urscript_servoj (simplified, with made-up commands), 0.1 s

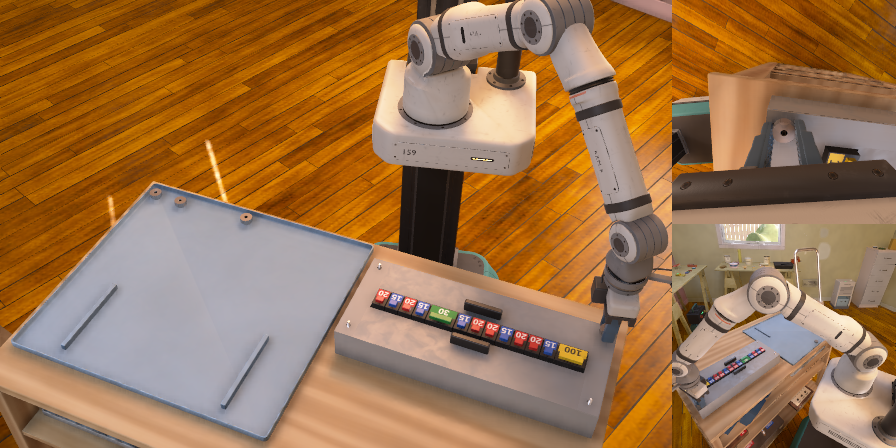R joints -35 52 84 0 44 -55, 568 359 882, 0 0 -100, 100 0 0, 24. Torso joints 556. Base. Camera 1563 72 2003, -72 -14 -68, -18 98 -2
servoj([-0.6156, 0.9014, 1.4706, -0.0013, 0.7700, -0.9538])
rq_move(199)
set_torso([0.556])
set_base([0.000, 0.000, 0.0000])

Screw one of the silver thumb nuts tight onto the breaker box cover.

servoj([-0.6160, 0.8993, 1.4731, -0.0004, 0.7701, -0.4476])
rq_move(255)
set_base([0.000, 0.000, -0.0001])
